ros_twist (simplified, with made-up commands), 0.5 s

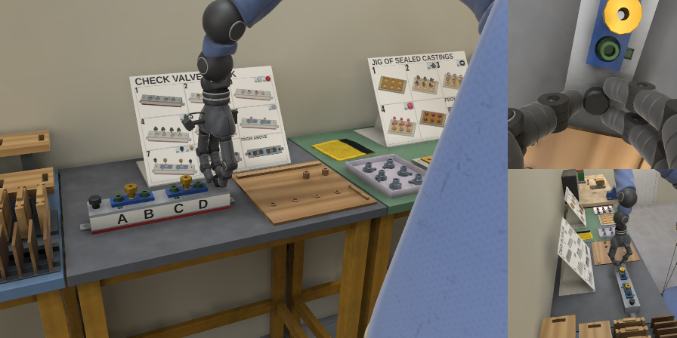R 705 -69 79, 0 0 -100, 97 -23 1, 17, tips 0 -20 177, 15 20 179, -15 20 179. Camera -52 579 520, 65 -65 -39, -71 -70 0

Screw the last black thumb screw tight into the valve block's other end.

twist: {linear: {x: 0.000, y: 0.002, z: 0.000}, angular: {x: 0.00, y: 0.00, z: -0.35}}
gripper: {position: 0.000}
thumb: {thumb_x: 0.000, thumb_y: 0.020, thumb_z: -0.009}
index: {index_x: 0.000, index_y: -0.016, index_z: -0.007}
middle: {middle_x: 0.000, middle_y: -0.018, middle_z: -0.007}
